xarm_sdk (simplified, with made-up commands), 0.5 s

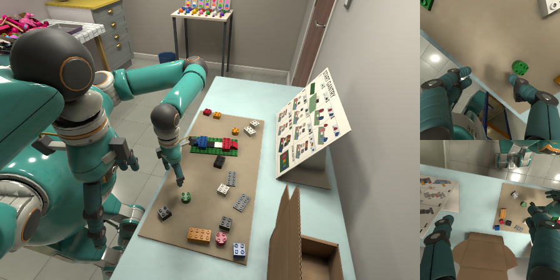R 311 -231 1118, 0 0 -100, 0 100 0, 126, tips 0 -75 146, 12 74 147, -12 74 147. L 354 23 872, 1 2 -100, 51 -86 -1, 65, tips 0 42 145, 12 -41 146, -12 -41 146. Base. Camera 475 -449 1454, -1 74 -67, 100 3 2
right.set_servo_cartesian([311.1, -231.1, 1117.5, -180.0, 0.1, 179.9])
right.set_gripper_position(850)
right.move_thumb(0.0, -74.9, 145.6)
right.move_index(11.5, 73.6, 146.7)
right.move_middle(-11.5, 73.6, 146.7)
left.set_servo_cartesian([353.8, 22.8, 871.9, -179.2, -1.4, 30.3])
left.set_gripper_position(438)
left.move_thumb(0.0, 41.6, 144.9)
left.move_index(11.5, -40.5, 146.1)
left.move_middle(-11.5, -40.6, 146.5)
base.move(0.0, 0.0, 0.0)

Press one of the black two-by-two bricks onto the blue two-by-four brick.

right.set_servo_cartesian([311.0, -231.2, 1117.3, -180.0, 0.1, 179.9])
left.set_servo_cartesian([330.7, -79.2, 855.8, -179.2, 0.0, 39.7])
left.set_gripper_position(439)
left.move_thumb(0.0, 41.1, 145.0)
left.move_index(11.5, -40.7, 146.0)
left.move_middle(-11.5, -41.0, 146.5)
